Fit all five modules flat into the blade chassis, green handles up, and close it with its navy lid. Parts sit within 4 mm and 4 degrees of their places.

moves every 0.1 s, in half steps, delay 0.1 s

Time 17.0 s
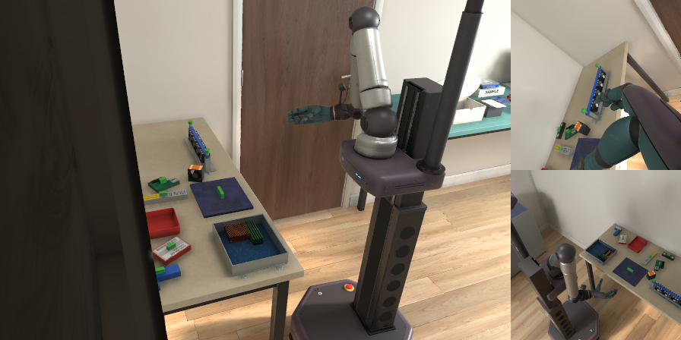C531 R544669644412518456459518590096t515488623i521606624m504606625r487607622l472604602e592572627

hold
Rm500498500
Ri498500500m500481499r500489501l500498501
Ri496500500m500456485r500458494l502476507
Ri495500500m502446462r502437467l506446496
Rm502460457r503451448l507440468
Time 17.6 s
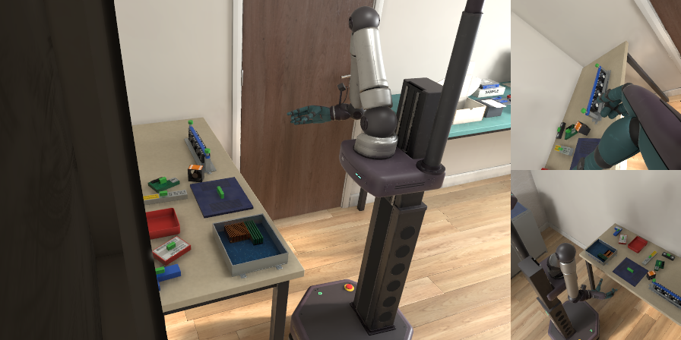C531 R544669644412518456459518590085t515488623i518605624m504571617r487575620l473588608e592572627

Ri498500500m502484470l505463455
Rl501490466
Rm500499494l500500486
Rm500499496r500500495l500501494
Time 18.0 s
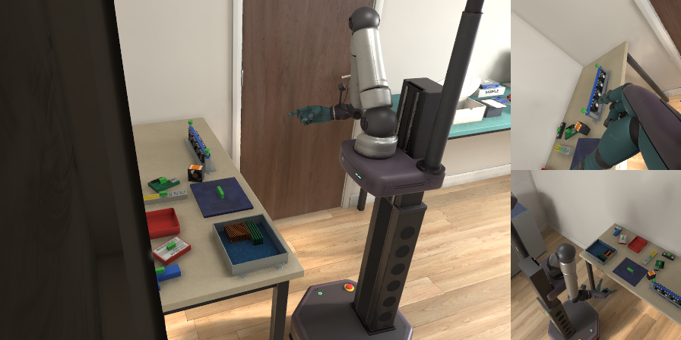C531 R544669644412518456459518590072t515488623i515605624m506544578r490540571l478538564e592572627

Rm500500497 B501497500
Rr500500498 B504489500
R500500500r500500499 B508477500
B513465500
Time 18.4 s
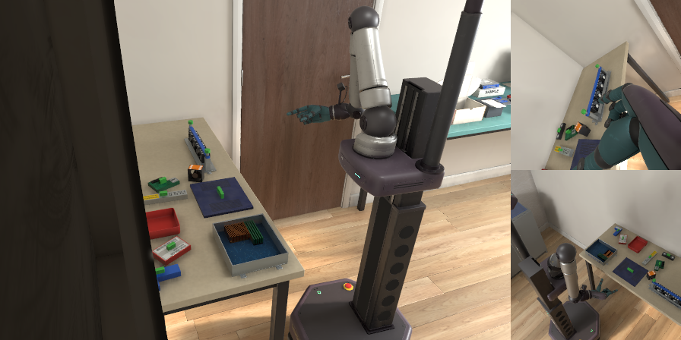C531 R541669647412518456459518590072t515488623i515605624m506544575r490540567l479539560e589572631

B517455500
R495502504 B520448500
B521442500
B522439500
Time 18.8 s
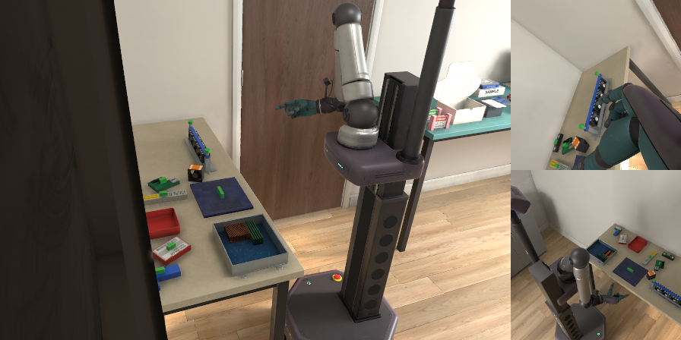C531 R530669663412518456459518590072t515488623i515606624m506544575r490540566l479539560e580572644

B523437500
B523438500
B522440499
B520446499
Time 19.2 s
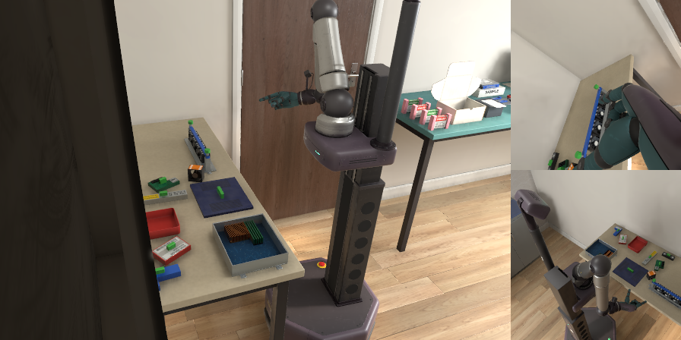C531 R513669686412518456459518590072t515488623i515606624m506544575r490540566l479539560e563572666

B517453500
B514462500
B510472500
B506483500
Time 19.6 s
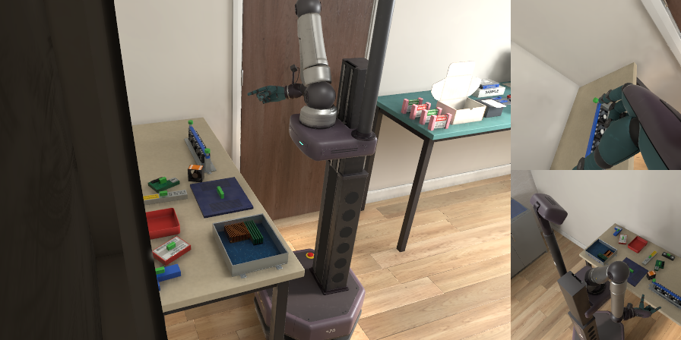C531 R501669702412518456459518590072t515488623i515606624m506544575r490540566l479539560e550572684

hold
hold
hold
hold
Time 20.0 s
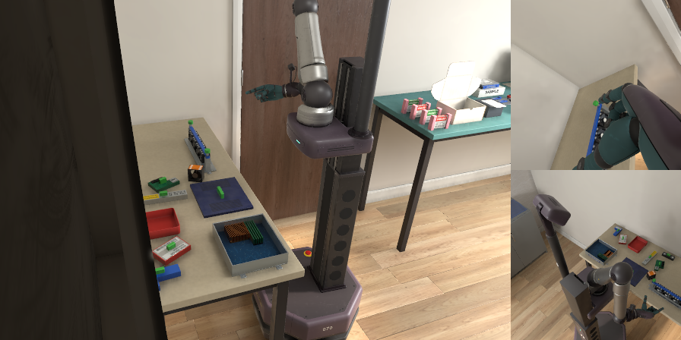C531 R500669704412518456459518590072t515488623i515606624m506544575r490540566l479539560e548572688

hold
hold
hold
hold
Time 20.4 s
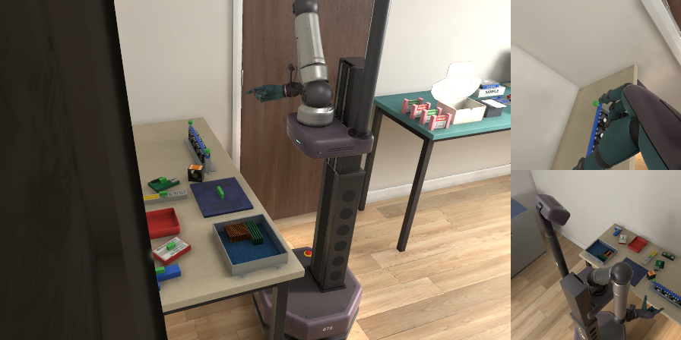C531 R499669705412518456459518590072t515488623i515606624m506544575r490540566l479539560e548572688

R502498499
R500490500e500490500
R500474500e500476500
R499458498e500458500
R500442497e502444493
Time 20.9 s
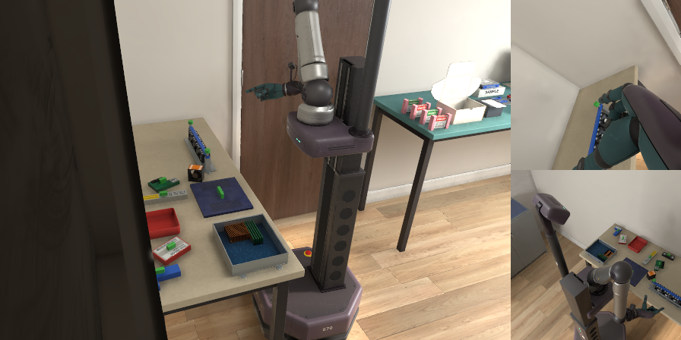C531 R499667705412518456459518590072t515488623i515606624m506544575r490540566l479539560e548571687

R500434497e502436486
R502436499e501438489
R500444497e499444496
R500448500e500448503
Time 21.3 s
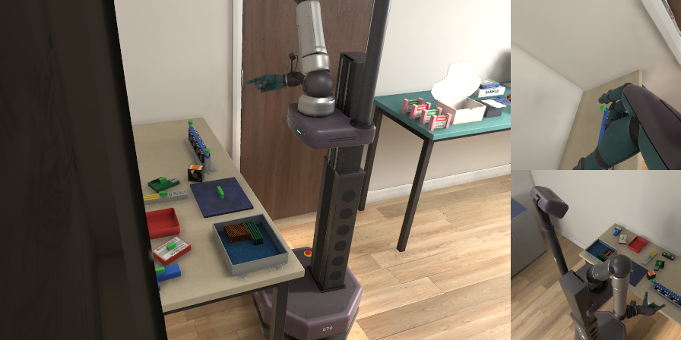C531 R500656705412518456459518590072t515488623i515606624m506544575r490540566l479539560e548561686

R500448500e500448503
R500446500e501448502
R500446497e500446500
R500448497e500448503
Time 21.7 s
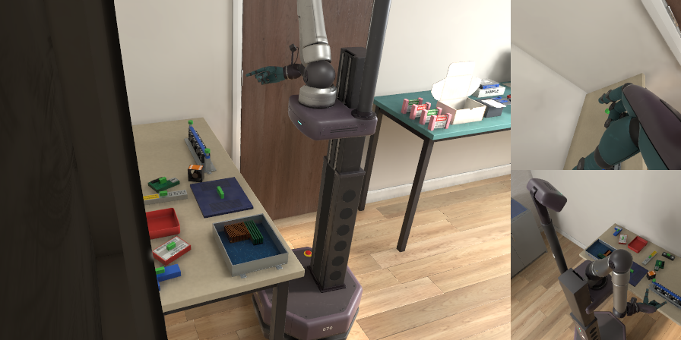C531 R499646705412518456459518590072t515488623i515606624m506544575r490540566l479539560e548550686

R500452497e499452508
R500464500e498462517
R500478500e498478514
hold
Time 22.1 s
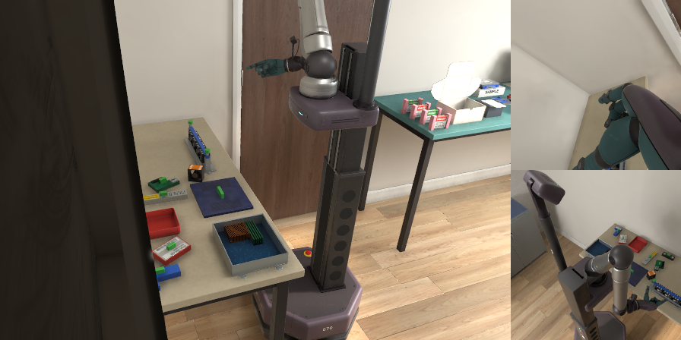C531 R499640705412518456459518590072t515488623i515606624m506544575r490540566l479539560e548544687

hold
hold
hold
R500500497
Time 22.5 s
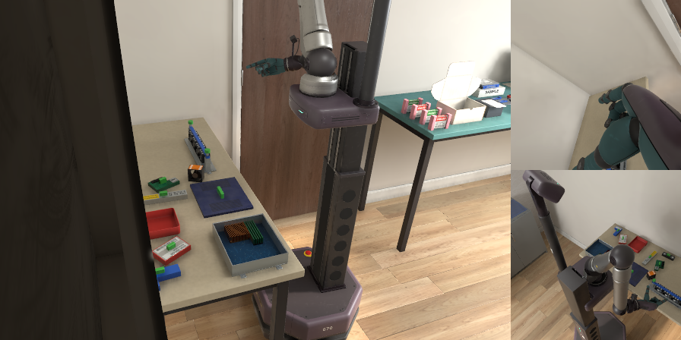C531 R499639705412518456459518590072t515488623i515606624m506544575r490540566l479539560e548543688

R498504494496498498500
R494512489491494495500
R491520482487490490500
R489528476482486486500
R488536472478484482500
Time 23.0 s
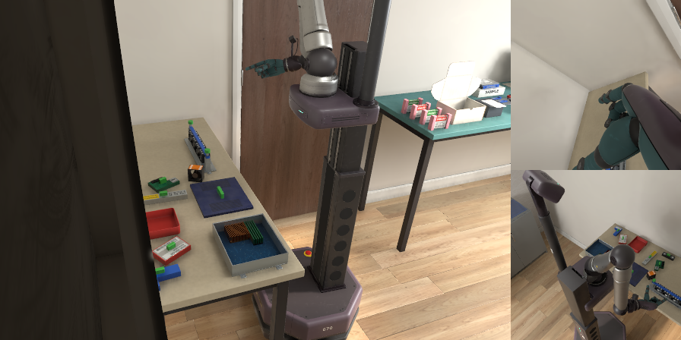C531 R499642703414518452457524587072t515488623i515606624m506544575r490540566l479539560e546543688

R488544466474482477500
R489552460472480471500
R492560458471478467500
R497566454471478460500e469508499
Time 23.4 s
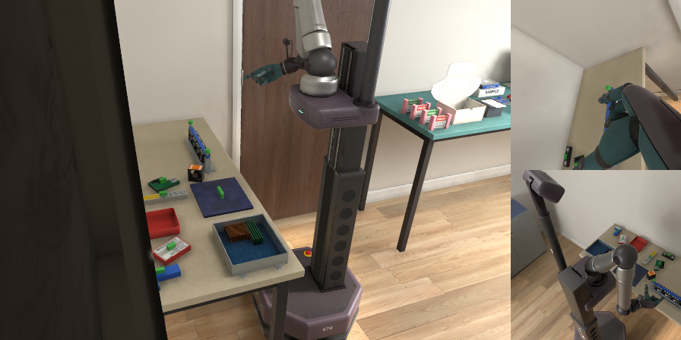C531 R497648697421521442453540579072t515488623i515606624m506544575r490540566l479539560e543544688

R502574455470478452500e466508496
R508578458472480446500e462508494
R515584465478480441500e455510492
R523586474485482436500e451510490
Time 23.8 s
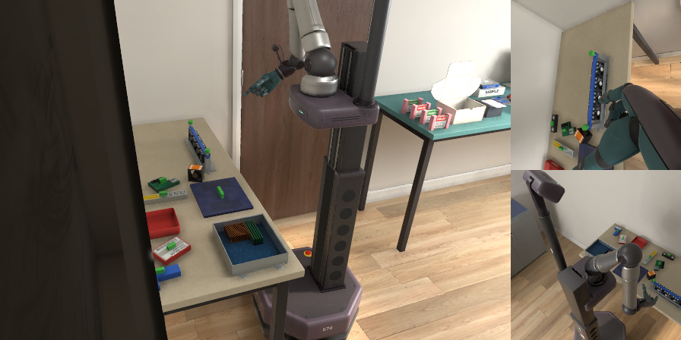C531 R497661689436527428457565563072t515488623i515606624m506544575r490540566l479539560e537545688

R528588488492484432500e447512488
R531586504504488431500e445514485
R530582522517490431500e441514480
R524576543527492435500e440514476
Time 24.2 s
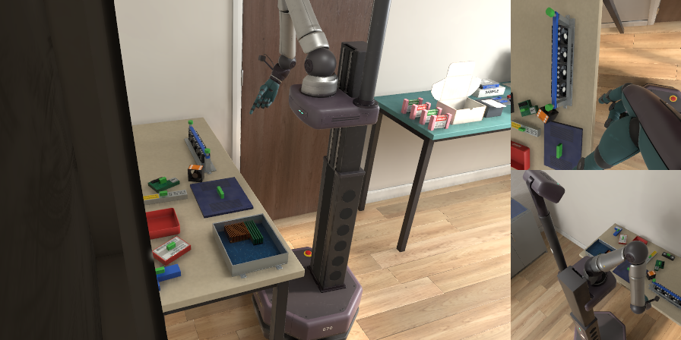C531 R503676686457543421480581555072t515488623i515606624m506544575r490540566l479539560e529548687

R511568563540494441500e438516473
R493558585551496449500e436518467
R467544600561496462500e433518464
R433526609569494478500e434520458
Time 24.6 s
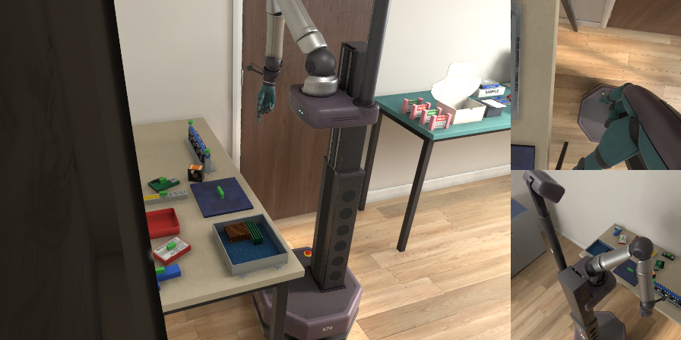C531 R506690696480570431506571570072t515488623i515606624m506544575r490540566l479539560e519551683

R393506610574492497500e433520454
R355488600574488516500e433522448
R317470578570484534500e434524443
R286452545563478550500e438524437
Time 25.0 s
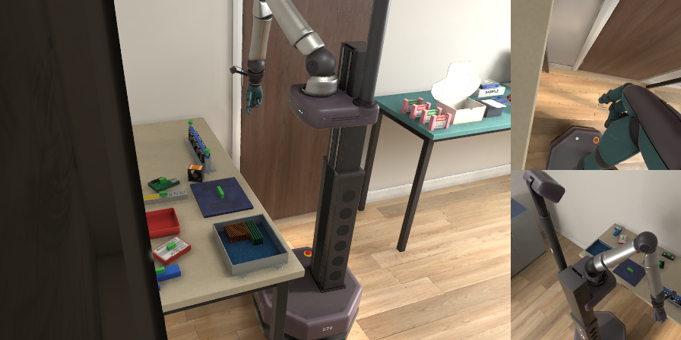C531 R487693718486594469504532595072t515488623i515606624m506544575r490540566l479539560e505555674

R257436499549470566500e439524433
R243426449534458575500e442528434
R262436413519444572500e449534449
R315462402511432555500e457540475
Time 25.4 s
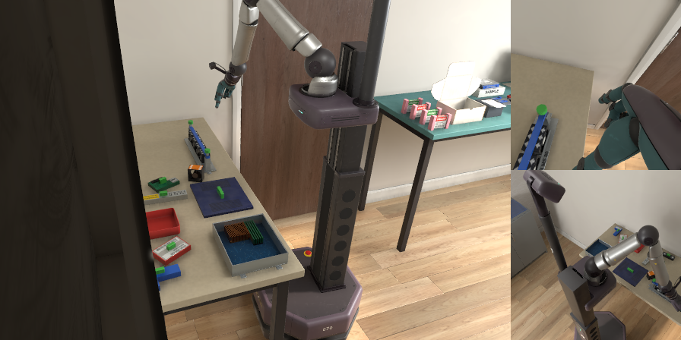C531 R451684721460591489484504599072t515488623i515606624m506544575r490540566l479539560e498558665

R374492406507426535500e466546502
R418514409506424523500e472550520
R441526404502422516500e476550527
R453528392500422513500e479548525
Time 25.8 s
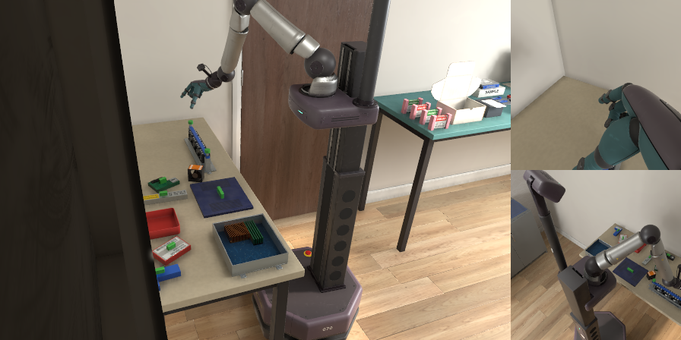C531 R424680704445580474446491584072t515488623i515606624m506544575r490540566l479539560e491565663

R458522383500420510500e482542519
R464514378501420507500
R473510376502420506500
R485510382502422503500e488528507
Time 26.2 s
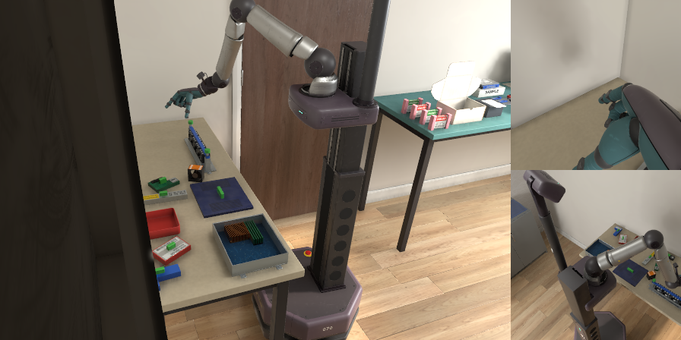C531 R416684683458577451415486551072t515488623i515606624m506544575r490540566l479539560e488572666

R498512392503426500500e488528507
R510514403504430499500e489526506
R518516417506434498500e490526503
R526516426506436498500e490526503
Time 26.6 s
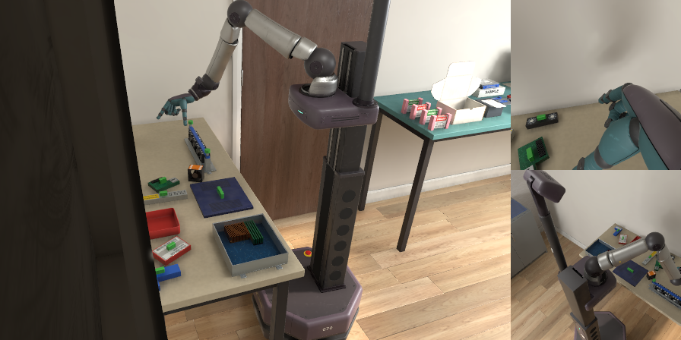C531 R415686664482577439402485510072t515488623i515606624m506544575r490540566l479539560e486577666

R530516438506440495500e490524503
R534516450506444495500e491522502
R535518460507450492500e491522502
R536518469507454492500e493520501
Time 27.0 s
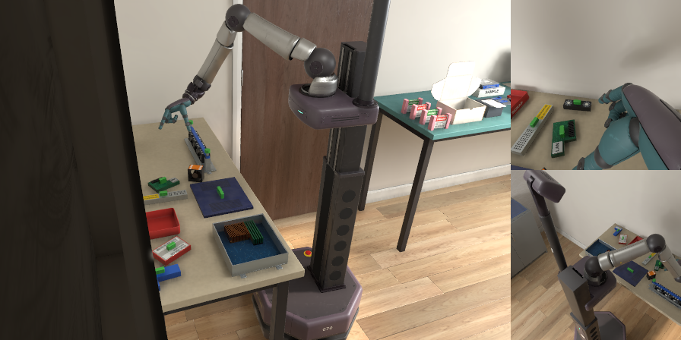C531 R420689652506579440404487474072t515488623i515606624m506544575r490540566l479539560e484581666

R534516475507458492500e494518502
R533514484508462494500e493518501
R530512489508468494500e496514501
R528512493508472494500e494514499
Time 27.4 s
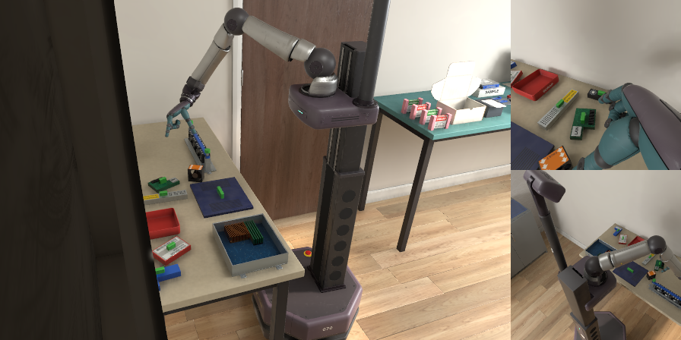C531 R427692648524581447414493450072t515488623i515606624m506544575r490540566l479539560e483584667

R523510494506476495500e496512501
R519508498505480496500e496510498
R516506500505484496500e497508500
R513504500503488498500
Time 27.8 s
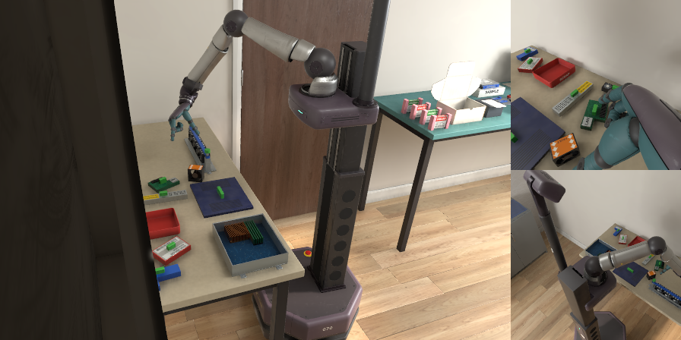C531 R431694647534582454422498437072t515488623i515606624m506544575r490540566l479539560e482586667

hold
R506500501502496499500
hold
hold
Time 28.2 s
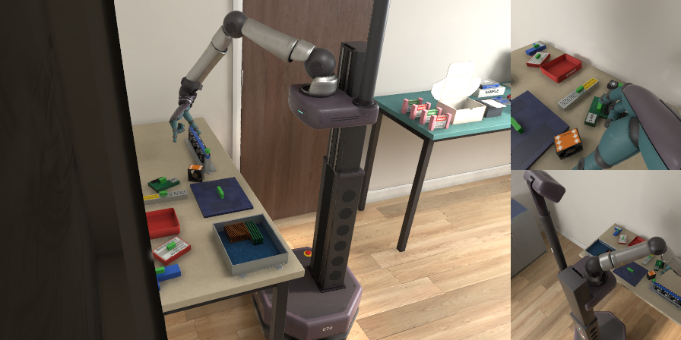C531 R432695648538582458425500433072t515488623i515606624m506544575r490540566l479539560e482586667

R503498498
hold
hold
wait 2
R504498499
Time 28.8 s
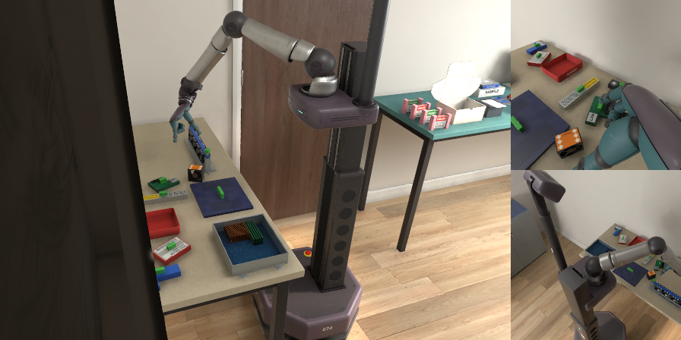C531 R433695647538582458426500433072t515488623i515606624m506544575r490540566l479539560e482586666

hold
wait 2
R487506487t500503501i500497501
R470516475t500512501i500489501
R447532455i500489501
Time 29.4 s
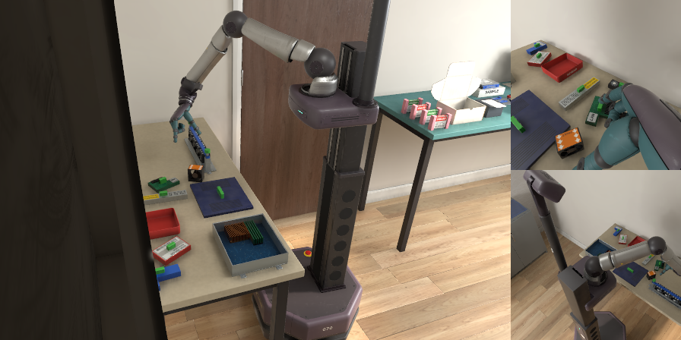C531 R432695647538582458426500433071t515488623i515605624m506544575r490540566l479539560e482586666

R430544443t500512500i500487500
R415554432t500511500i500487500
R410560428t500513500i500487500e472612461
R411564430500500503500t500513500i500487500e479624463
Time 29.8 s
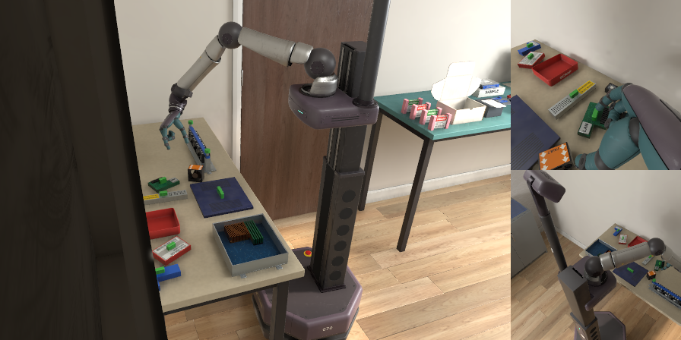C531 R421702639539582458426501433047t515504624i515587625m506544575r490540566l479539560e477597661

R420568438t500511500i500495500
R442566452500502503500t500508500i500495500
R464558467t500502500i500496500
R482538484t500502500
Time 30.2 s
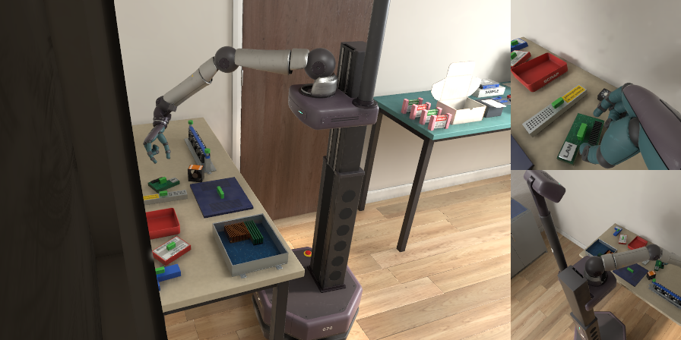C531 R407713628538582458426500433027t515518624i515577625m506544575r490540566l479539560e475619655

Rt500507499i500492499m500500499r500501499l500500499
Rt500500499i499500500m500500499r500501500
Rt500499500m500499500
Rm500500501
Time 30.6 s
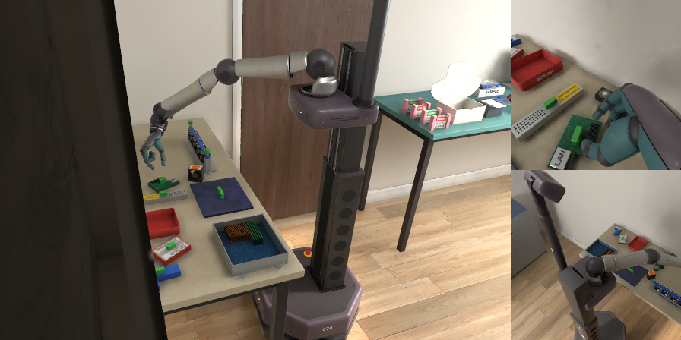C531 R405718626538582458426500433019t515523624i515570625m506544574r490540566l478539559e475628653

Ri500501500l501500501
R506508495
R513524487
R518540478500498500500
R523546474
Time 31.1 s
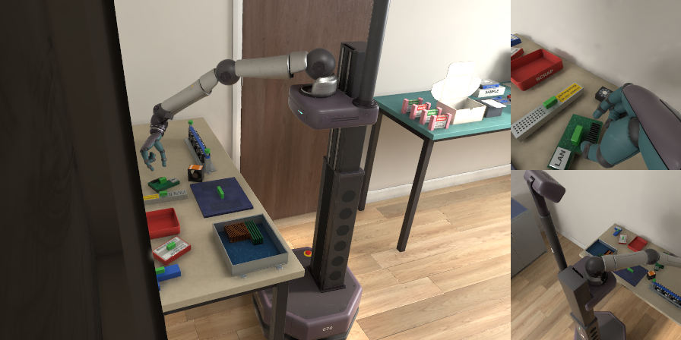C531 R405720625537583458426500433024t515520624i515574625m506544575r490541566l479539560e475629653

R521542475
R519534479
R514524486
R510516490
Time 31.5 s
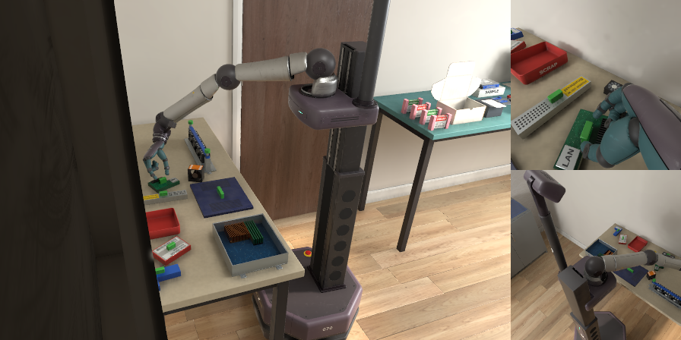C531 R408727621538582458426500433024t515520624i515574625m506544575r490541566l479539560e476633651

R508510494
hold
hold
hold
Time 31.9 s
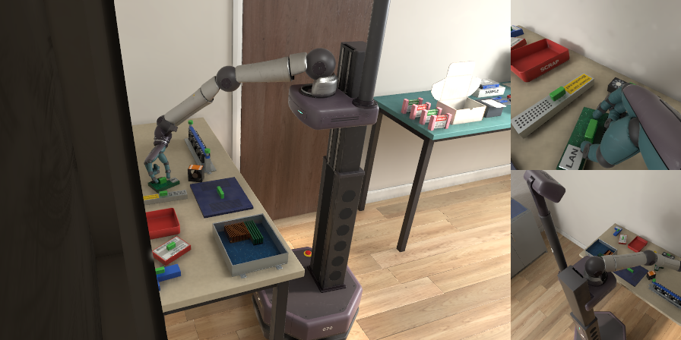C531 R409730620538582458426500433024t515520624i515574625m506544575r490541566l479539560e476634651

Rt500506500i500495500
Rt500512500i500489500
Rt500505500i500494500
Rt500504499i500497499m500500499r500500499l500500499
Rt500508498i501493498m500500497r500500497l500500497
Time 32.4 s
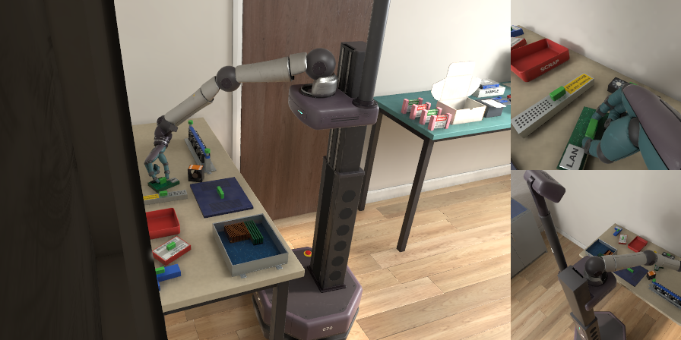C531 R409730620538582458426500433015t515526624i515568625m506544574r490541566l479539560e476634651

Rt501512497i502489497
R503494500t501511497m500500497r500500497l501500497
R503474500t501512497i501487497m500500497r500500497l501501497
R505452496500502500500m500500497
R514430486500510500500m500500497r500500497l500500498e485386507
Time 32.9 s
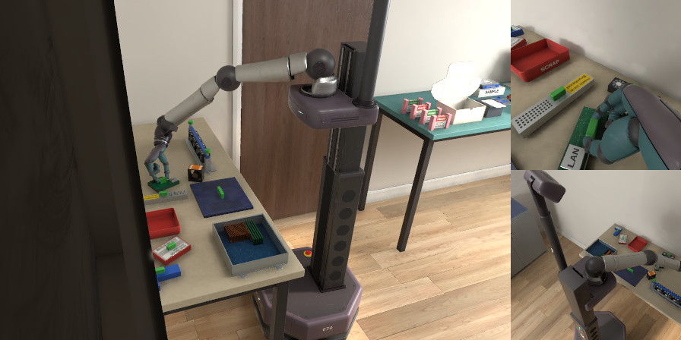C531 R410728620538582458426500433013t515527624i515567625m506544570r490541562l479540555e475629651

R527422473500520500500i502488497m500500497l500500498
R542422459500528500500m500500497r500500497l500500498
R563434438500536500500
R579448419500542500500m500500497r499501498l500501498
